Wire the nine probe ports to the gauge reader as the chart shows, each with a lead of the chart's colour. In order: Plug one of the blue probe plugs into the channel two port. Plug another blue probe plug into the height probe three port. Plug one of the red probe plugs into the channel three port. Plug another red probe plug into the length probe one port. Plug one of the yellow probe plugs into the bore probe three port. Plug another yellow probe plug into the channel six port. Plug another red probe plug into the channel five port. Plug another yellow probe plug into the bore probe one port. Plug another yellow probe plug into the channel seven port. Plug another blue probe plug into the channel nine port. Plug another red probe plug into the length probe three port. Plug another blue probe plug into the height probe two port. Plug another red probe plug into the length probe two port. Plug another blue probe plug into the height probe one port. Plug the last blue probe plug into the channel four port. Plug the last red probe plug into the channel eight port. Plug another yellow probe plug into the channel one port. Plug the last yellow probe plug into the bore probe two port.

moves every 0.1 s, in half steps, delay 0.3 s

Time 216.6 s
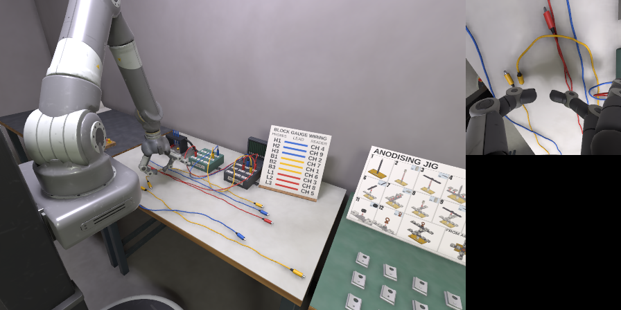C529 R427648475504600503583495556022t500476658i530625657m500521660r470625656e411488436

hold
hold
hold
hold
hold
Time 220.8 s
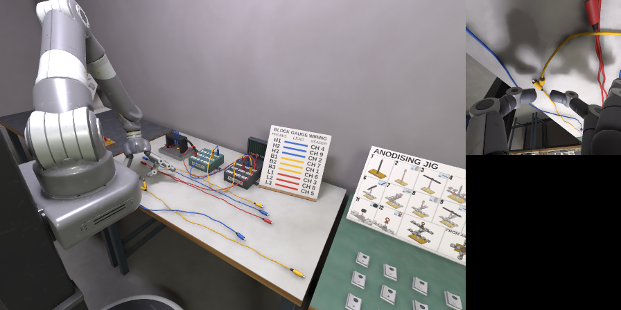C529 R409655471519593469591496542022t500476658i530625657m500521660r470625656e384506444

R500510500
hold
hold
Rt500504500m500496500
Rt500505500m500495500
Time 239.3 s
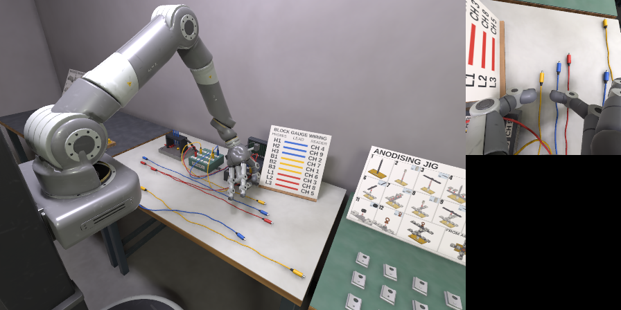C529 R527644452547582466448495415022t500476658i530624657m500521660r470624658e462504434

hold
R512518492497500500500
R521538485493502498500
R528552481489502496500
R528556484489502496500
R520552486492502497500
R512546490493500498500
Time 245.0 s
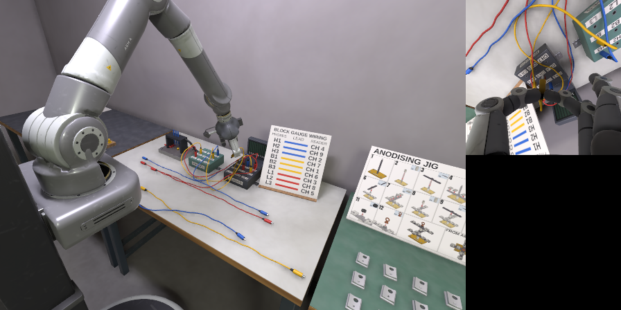C529 R508625485533593517477490597005t500483659i530594676m500511661r470595676e440485429

R495502510502520475500
R495504507501520473500
R495506507498518473500
R497512505497514479500
R500516503498508486500
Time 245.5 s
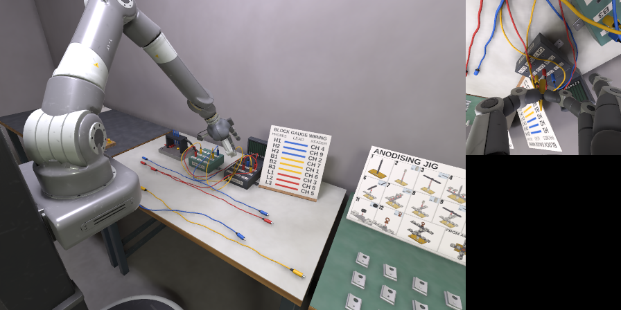C529 R507625487552584513493490599005t500483659i530594676m500511661r470595676e419492440

R503512500
R500506500
Rt500510493i500499500m500484490r500499501
Rt500507496i500498501m500489494r500498501
Ri500499500
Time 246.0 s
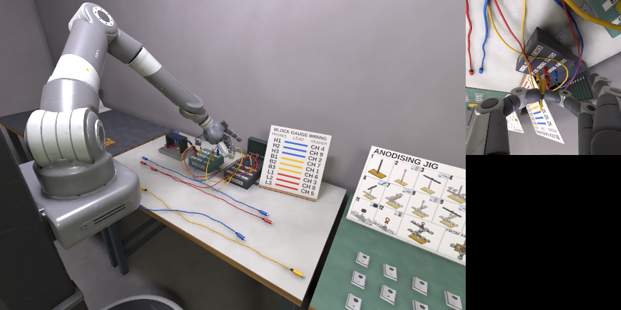C529 R507628488564577507500491600005t500483659i530594676m500511661r470595676e399507449

Rr500499500
Ri500501500r500501499
hold
R500504500
R501520504499500498500
R501536507
R501546504
R501548502
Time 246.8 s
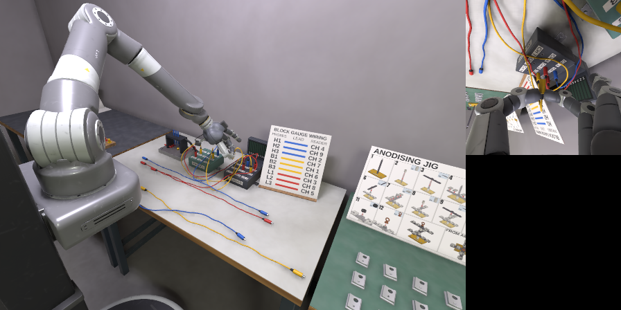C529 R507629488564577507500491600005t500483659i530594677m500511661r470594676e399508449

R500542500
R498532501
R500520500
R502510499
R502506499
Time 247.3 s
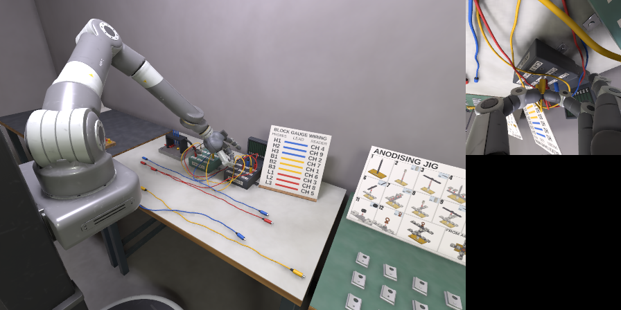C529 R507640489565576506500492600005t500483659i530594677m500511661r470594676e399518454

R499504498
R497504500
R497504500t500508495m500488493
R498504501t500507496m500489494
R498506501t500508495m500487493
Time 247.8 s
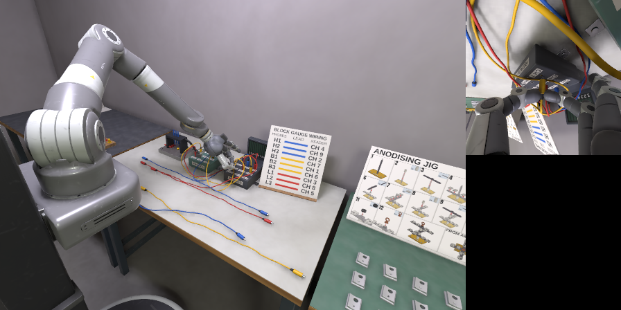C529 R507643489565576506500492600005t500483659i530594677m500511661r470594676e399521456

Rt500510494m500485491r500501500
Rt500511494m500483490
Rt500512492m500481488
Rt500513492m500480487
R498498501t500514491m500479486
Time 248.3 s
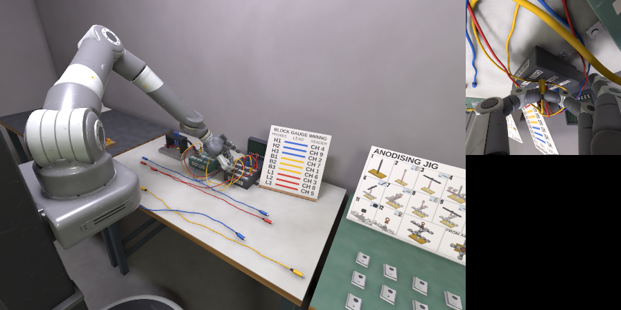C529 R507644489565576506500492600005t500483658i530594677m500511661r470594676e399521456

R498482501
R500464500t500512492m500481488r500499500
R500452500t500511494m500483490
R502448499t500507496i500498500m500489494r500498501
R502452499499500496500i500499500
R502460499501500492500r500500501
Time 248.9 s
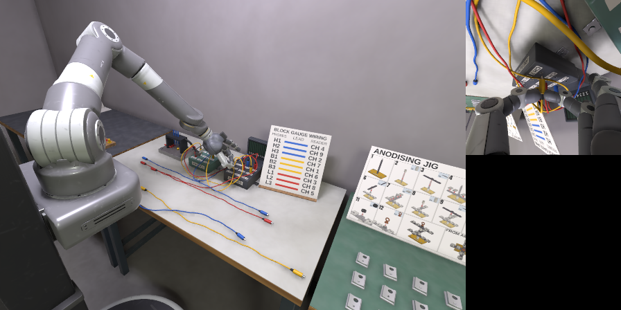C529 R506639489565576506500492600005t500483658i530594677m500511661r470594676e399515453

R503476497501502486500t500508495i500502499m500488493r500501500
R505492496500502484500t500507496m500489494
R504500499501500489500t500508495m500488493
Rt500507496m500489494
hold
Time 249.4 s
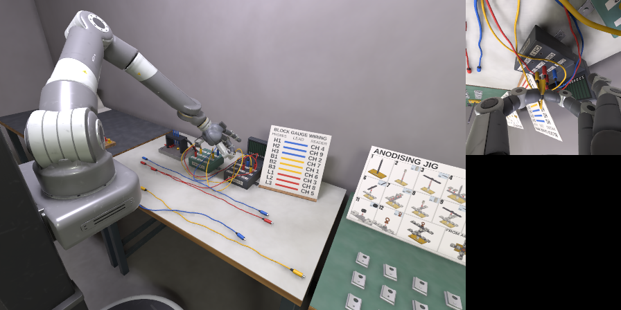C529 R507629489569572506500491600005t500483659i530593677m500511661r470594677e393514451

hold
hold
hold
hold
R498518501503502500500
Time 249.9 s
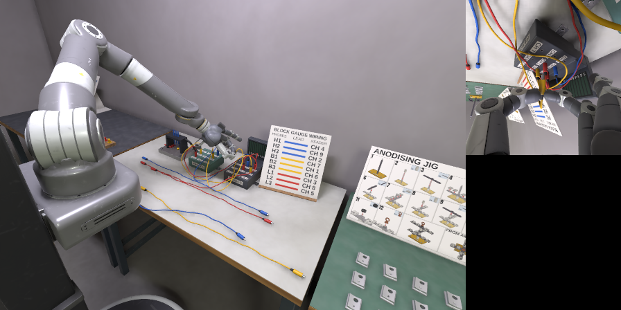C529 R508629489572569507499491600005t500483659i530594676m500511661r470594677e389518452

R495536504506502500500
R497546503t500508495m500488493
R498546501t500507496m500489494
R499542498
R500532500
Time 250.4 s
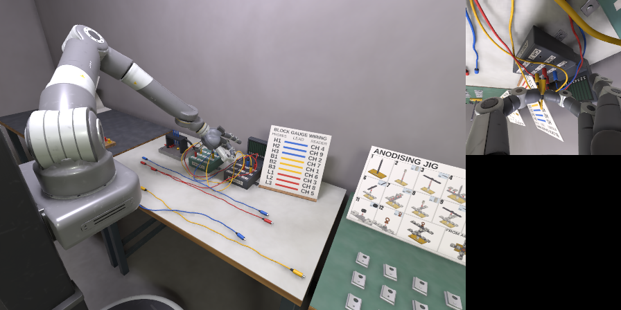C529 R507634489572569508500489599005t500483659i530594676m500511661r470594677e388521453

R500520500
R502512499
R500506500
R499506498
hold
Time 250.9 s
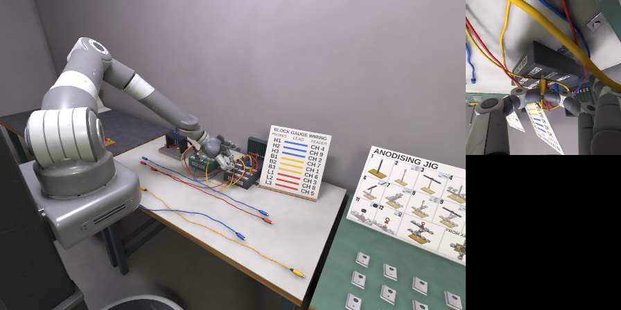C529 R507643489572569508500489599005t500483659i530594676m500511661r470594677e388530456

R497504500
hold
R497504500t500508495m500488493
Rt500507496m500489494
R500502500t500508495m500487492
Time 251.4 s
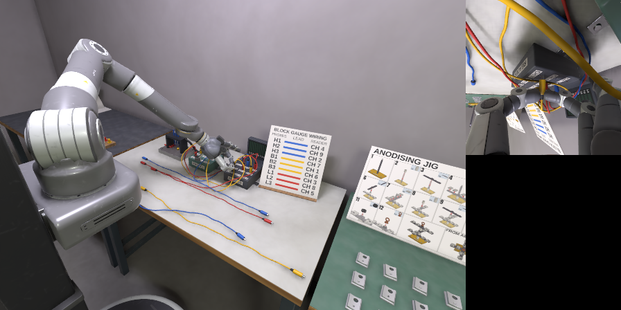C529 R507644489572569508500489599005t500483658i530594676m500511661r470594677e388531456

Rt500509494m500485491
Rt500511493m500483489
Rt500513492m500480487
R499502498501500504500t500514491m500479485
R497502500499500508500
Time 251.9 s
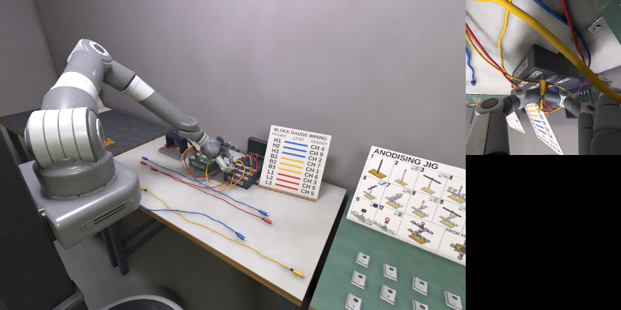C529 R507644489572569508500489599005t500483658i530594676m500511661r470594677e388531456

R498502501498498510500
R500500500499498511500m500479486
R499500498500498513500t500512492m500481487
R499500498500500513500t500513492m500480487
R499498498500500513500t500510494i500499501m500484490r500499500
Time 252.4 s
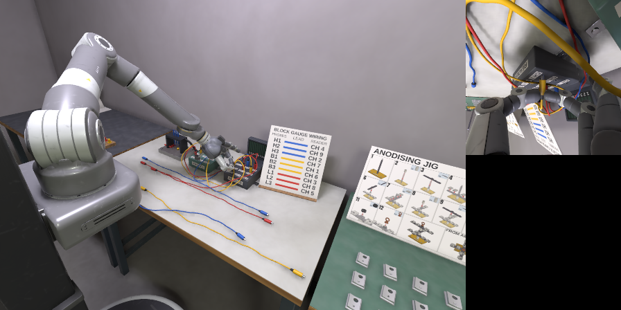C529 R506644489567574508500489599005t500483658i530594676m500511661r470594677e395524456

R498498501499498514500t500507496i500498501m500489494r500498500
R500498500499498517500i500499501m500488493r500499500
R500498500498498520500t500509495m500486492r500501500
R500498500498498523500t500510493i500501500m500484490
R498498501500498524500t500511493m500483489
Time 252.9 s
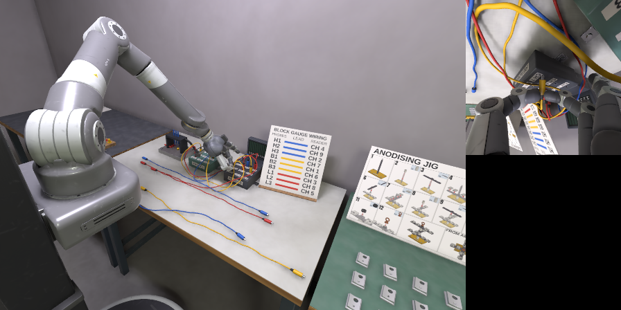C529 R505644489559581508500489599005t500483659i530593677m500511661r470592677e405515454

R500498500499498527500t500513492m500481487
R502496499499496530500t500514491m500479486r500500499
R504496499499498530500
R504498499498498531500
R501498502498498531500r500501500
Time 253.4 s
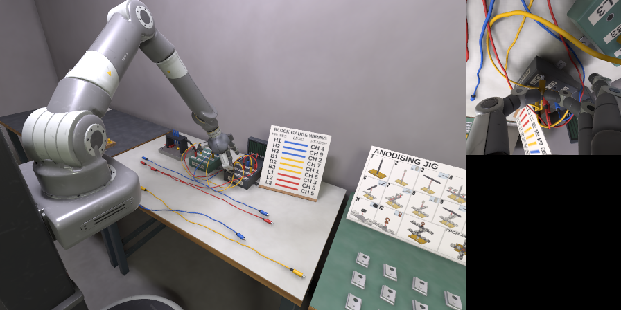C529 R505644489539592508500491600005t500483659i530594677m500511661r470594677e429503447

R503498500499498530500
R503498500499498530500
R503500500498498531500
R503500500498498531500
R502502499498498531500
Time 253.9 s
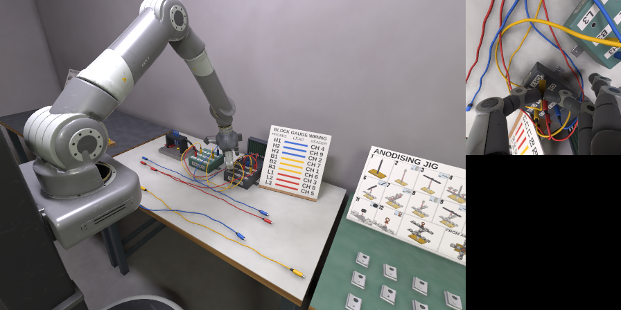C529 R505644489514599507500493600005t500483659i530594677m500511661r470595676e455499435

R502502499496500529500
R502502499498500528500
R501504502500500518500
R502506499
Rt500513492m500481488
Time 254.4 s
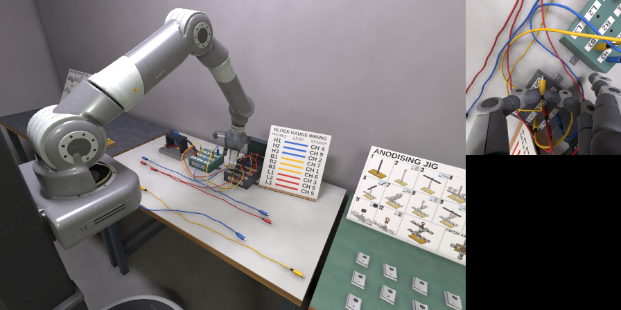C529 R505643489486599504500496600005t500483659i530594677m500511661r470595676e471506428

Rt500509494i500498500m500486491r500498501
R500500500t500507496m500489494
Ri500499500r500499500
R498496501i500501500
R498476501r500501499
